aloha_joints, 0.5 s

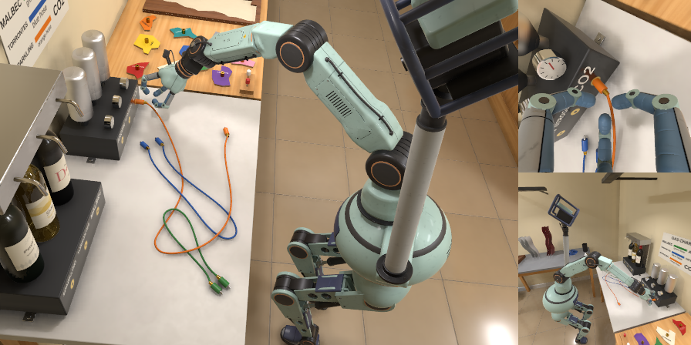R joints 15 42 73 -125 -30 -77, 723 -105 847, 62 21 -75, -70 -27 -66, 25, tips 0 -22 134, 16 10 132, -18 11 133. Torso joints 161. Base. Camera 122 913 1831, 13 -65 -75, -94 -33 12
[0.264, 0.729, 1.266, -2.186, -0.518, -1.347, 0.18, 0.000, -0.022, 0.134, 0.016, 0.010, 0.132, -0.018, 0.011, 0.133, 0.161, 0.000, 0.000, 0.000]

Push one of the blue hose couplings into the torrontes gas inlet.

[0.140, 0.501, 1.655, -1.788, -0.161, -1.455, 0.16, 0.000, -0.020, 0.133, 0.016, 0.010, 0.132, -0.017, 0.010, 0.133, 0.161, 0.000, 0.000, 0.000]
